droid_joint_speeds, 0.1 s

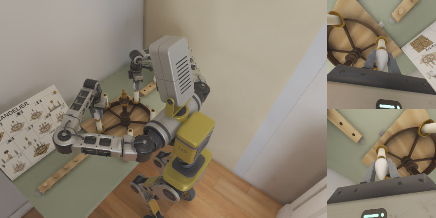R joints 99 41 -87 106 -82 96 -172, 420 -152 187, 0 0 -100, -85 53 0, 33. L joints 99 42 -89 107 -81 95 -173, 419 153 184, 0 0 -100, 85 53 0, 32. Torso joints 331. Base. Camera -284 627 1147, 36 -57 -74, -79 -61 8

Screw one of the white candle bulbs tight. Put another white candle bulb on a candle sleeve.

[0.00, 0.00, 0.00, 0.00, 0.00, 0.00, 0.00, 0.79, 0.00, 0.01, 0.00, 0.01, 0.00, -0.01, 0.06, 0.58, 0.000, 0.000, 0.000, 0.00]
